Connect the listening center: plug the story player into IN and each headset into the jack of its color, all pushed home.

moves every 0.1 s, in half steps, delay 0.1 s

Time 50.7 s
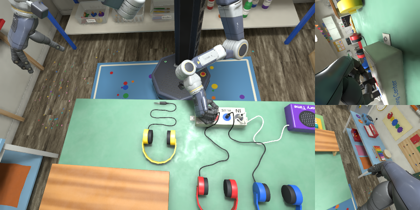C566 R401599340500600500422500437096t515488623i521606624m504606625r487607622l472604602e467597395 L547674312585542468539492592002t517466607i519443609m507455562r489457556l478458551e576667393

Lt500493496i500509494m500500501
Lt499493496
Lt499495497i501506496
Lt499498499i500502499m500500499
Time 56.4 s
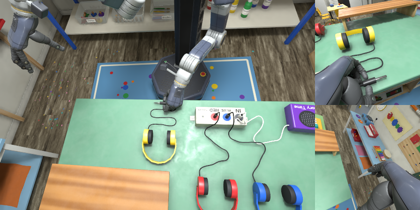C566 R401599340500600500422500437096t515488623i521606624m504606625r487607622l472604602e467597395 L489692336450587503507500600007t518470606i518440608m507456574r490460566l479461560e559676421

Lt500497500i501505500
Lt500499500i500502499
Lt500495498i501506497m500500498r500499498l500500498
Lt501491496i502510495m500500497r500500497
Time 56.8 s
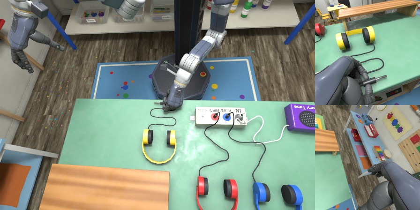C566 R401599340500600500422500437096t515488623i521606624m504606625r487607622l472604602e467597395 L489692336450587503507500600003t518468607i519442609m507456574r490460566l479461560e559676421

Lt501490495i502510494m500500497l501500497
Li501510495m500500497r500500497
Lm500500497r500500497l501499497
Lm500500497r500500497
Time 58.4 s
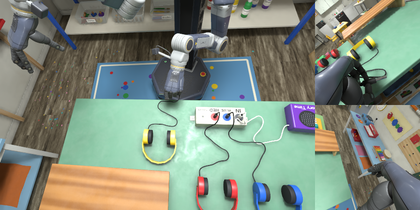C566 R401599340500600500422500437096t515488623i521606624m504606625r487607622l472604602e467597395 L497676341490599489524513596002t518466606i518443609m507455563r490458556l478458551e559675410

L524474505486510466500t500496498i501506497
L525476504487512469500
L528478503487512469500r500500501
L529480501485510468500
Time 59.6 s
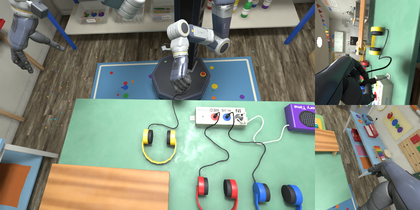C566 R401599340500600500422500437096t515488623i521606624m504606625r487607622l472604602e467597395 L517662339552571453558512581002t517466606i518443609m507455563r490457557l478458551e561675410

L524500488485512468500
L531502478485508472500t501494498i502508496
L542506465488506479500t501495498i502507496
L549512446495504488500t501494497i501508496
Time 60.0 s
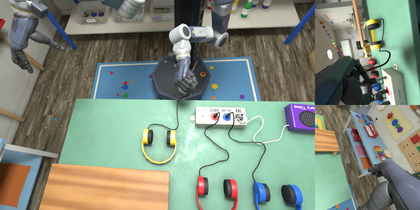C566 R401599340500600500422500437096t515488623i521606624m504606625r487607622l472604602e467597395 L524660334562551441566506575002t517466607i518443609m507455563r490457557l478458551e561676422

L548514432i501507496r500500499
L535514430i501507496
L520514438i502508496
L508512453t501492497i501509495r500499500
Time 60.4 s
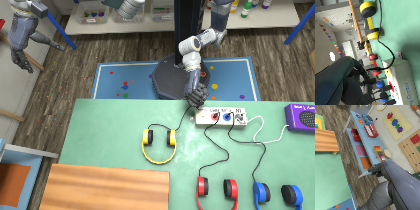C566 R401599340500600500422500437096t515488623i521606624m504606625r487607622l472604602e467597395 L533663320564547439568503574002t517466607i519443609m507455563r490458556l478458551e561676422

L503508468t501493497i501508495e515496465
L500504482t501495498i501506497
hold
hold
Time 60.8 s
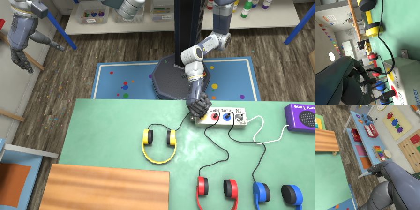C566 R401599340500600500422500437096t515488623i521606624m504606625r487607622l472604602e467597395 L535665312564547439567504574002t517467607i519443609m507455563r490457556l478458551e563675415

hold
hold
L499504502496500504500
L499506502493500510500
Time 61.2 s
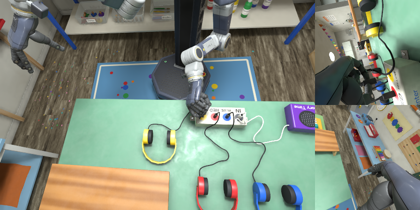C566 R401599340500600500422500437096t515488623i521606624m504606625r487607622l472604602e467597395 L534665312564547439568504573002t517467607i520443609m507455563r490457556l478458551e563675415

L501508503
L501508503
L499512502
L499512502
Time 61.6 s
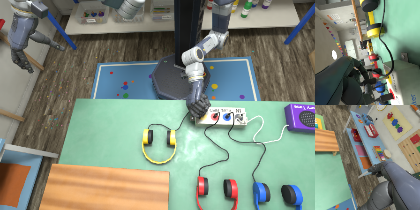C566 R401599340500600500422500437096t515488623i521606624m504606625r487607622l472604602e467597395 L534666312562548438567509573002t518467607i520443609m507455563r490457556l478458551e562676418

L501512503
L502514501
hold
hold
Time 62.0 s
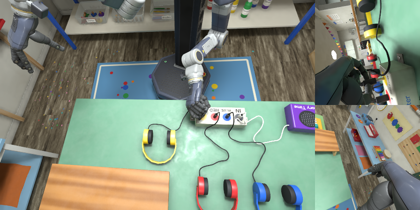C566 R401599340500600500422500437096t515488623i521606624m504606625r487607622l472604602e467597395 L534669312562548438567509573002t518467607i520443609m507455563r490457556l478458551e561676420

hold
L501506503t501492496i501510494m500500501r500501501l501500501
L501512503t501487494i501513492
L501518503t502486493i502514491
L501522503500500500500t502484491i501516489r500499499
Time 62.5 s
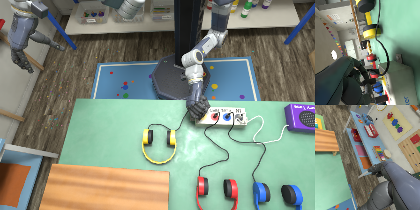C566 R401599340500600500422500437096t515488623i521606624m504606625r487607622l472604602e467597395 L534670312562548437567509573002t517466607i521444609m507455564r490458557l478458552e561676421

L501526503t503482489i501518487m500500499l500500499
L499530502t504479487i504520485
L499536502t505477486i505522484
L499540502t506475483i506524481
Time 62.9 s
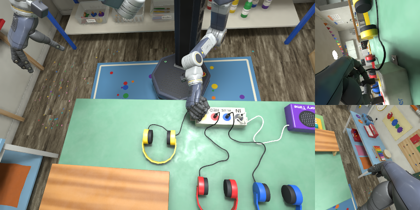C566 R401599341500600500422500437096t515488623i521606624m504606625r487607622l472604602e467597395 L534673312562547437568510573001t515466606i519444608m507455563r490457556l478458551e560676424

L499530502t506474482i506525480
L499524502
L499514502
L499506502
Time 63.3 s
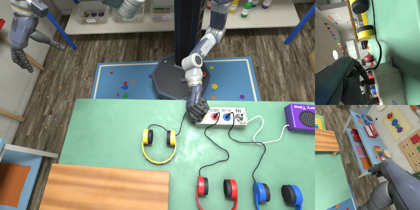C566 R401599341500600500422500437096t515488623i521606624m504606625r487607622l472604602e467597395 L534675312562547436568510573001t514465606i518443609m507455563r490457556l478458551e560676425

L499504502
hold
hold
L499502502t506477485i505523483r500500499
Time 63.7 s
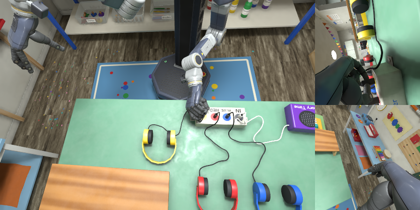C566 R401599340500600500422500437096t515488623i521606624m504606625r487607622l472604602e467597395 L534675312562548437567509573001t515465606i519443609m507455563r490457556l478458551e560676425

L500498500t505481489i504519487m500499499
L500494500t504486492i503516491
L499492502t503488494i502513493
Lt503490495i502511494
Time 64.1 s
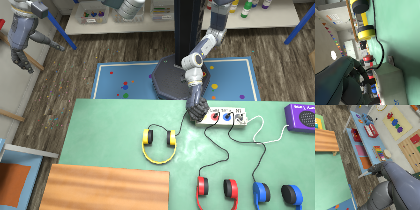C566 R401599340500600500422500437096t515488623i521606624m504606625r487607622l472604602e467597395 L534674312562548437568509573002t516466607i519444609m507454562r490457556l478458551e560676424

Lt502490495i501510494
Lt501491495
Lt501492496i500509495
hold
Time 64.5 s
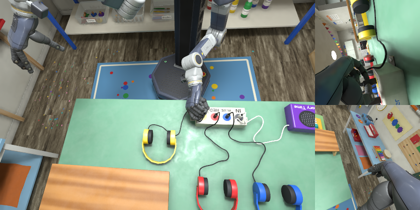C566 R401599340500600500422500437096t515488623i521606624m504606625r487607622l472604602e467597395 L534674312562548437568509573003t517467607i519444609m507454562r490457556l478458551e560676424

Lt501492496i501508495m500501501
Lt500497498i500502497m500501503r500501502l500501501
Lt499505499i498492498m500502507r500501504l501502505
Lt499511499i497485498m499499508r500502508l501503506
Li498484500m500501508r500501505l501501507
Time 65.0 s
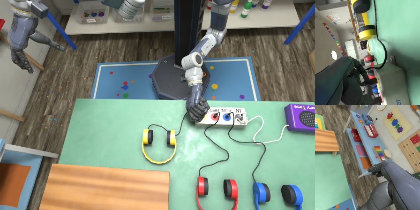C566 R401599340500600500422500437096t515488623i521606624m504606625r487607622l472604602e467597395 L534673312562547437568509573007t517469607i518440607m507456567r490458559l479460554e560676424

Lt500508501i499490500
Lt500503500i500497500m500501503r500500502
Ll500500501
L500502504r500500502
L491500513
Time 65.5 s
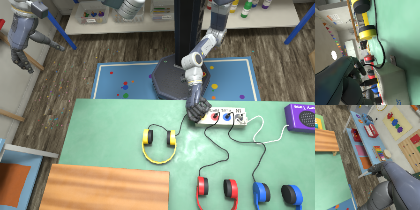C566 R401599340500600500422500437096t515488623i521606624m504606625r487607622l472604602e467597395 L534674312562547437568509573022t517479607i517428607m506457574r490459564l479461559e560676424

L478500525r500501501
L470498541r500501501
L467496557
L470494572
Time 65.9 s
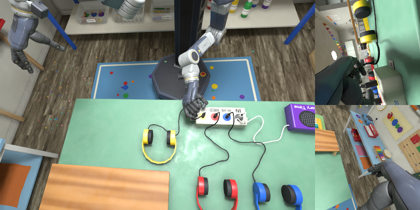C566 R401599340500600500422500437096t515488623i521606624m504606625r487607622l472604602e467597395 L530673317562548437568509573022t517479606i517428607m506457574r490460566l479461559e559676426

L479488581
L485464566e491492540
L488438541
L490434524
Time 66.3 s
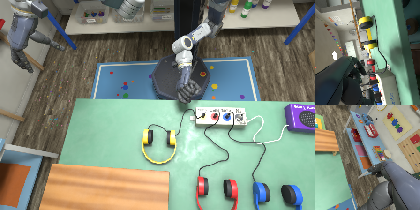C566 R401599341500600500422500437096t515488623i521606624m504606625r487607622l472604602e467597395 L524669333561548437568509573022t517479606i517428607m506457574r490460566l479461559e557674438

L489442517
L493450510
L497462505
L501480503
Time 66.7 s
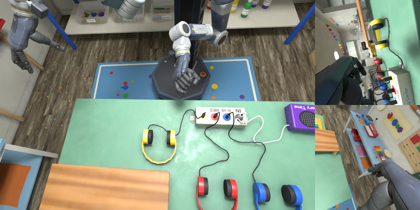C566 R401599340500600500422500437096t515488623i521606624m504606625r487607622l472604602e467597395 L522655336562547437568509573022t517479606i517428607m506457574r490460566l479461559e561676422

hold
hold
hold
hold
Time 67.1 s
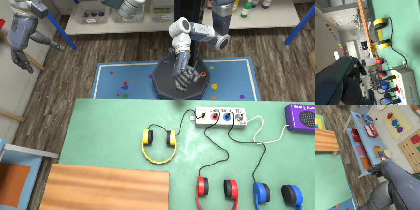C566 R401599340500600500422500437096t515488623i521606624m504606625r487607622l472604602e467597395 L522652337562548437568509573022t517479606i517428607m506457574r490460566l479461559e562675416

hold
hold
hold
hold
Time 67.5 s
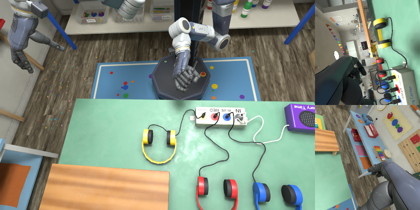C566 R401599340500600500422500437096t515488623i521606624m504606625r487607622l472604602e467597395 L522652336562548437567509573022t517479606i517428607m506457574r490460566l479461559e562675416

hold
hold
hold
hold
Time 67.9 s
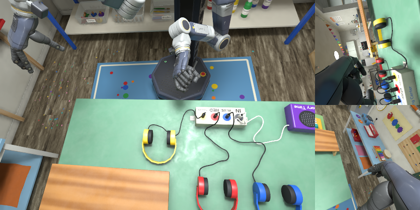C566 R401599340500600500422500437096t515488623i521606624m504606625r487607622l472604602e467597395 L522652336562548437567509573022t517479606i517428607m506457574r490460566l479461559e562675416

done
